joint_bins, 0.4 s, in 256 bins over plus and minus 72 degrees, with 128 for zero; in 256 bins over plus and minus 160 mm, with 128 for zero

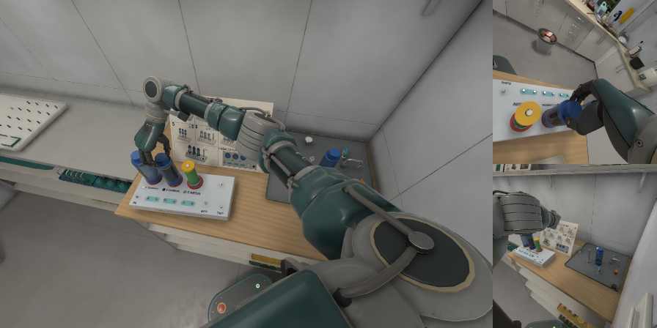R joints 66 8 -60 49 92 -89 -84, 592 48 206, 0 -1 -100, -46 89 -1, 32, tips 15 24 124, 24 70 125, 7 72 125, -10 40 61, -21 40 55. Torso joints 828. Base. Head -27 56. Camera 119 -34 738, 50 -25 -83, -45 -89 0

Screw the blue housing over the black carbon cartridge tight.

119 143 127 162 109 157 192 45 129 134 125 128 125 127 128 125 126 128 129 125 128 128 127 128 128 128 128 128 128
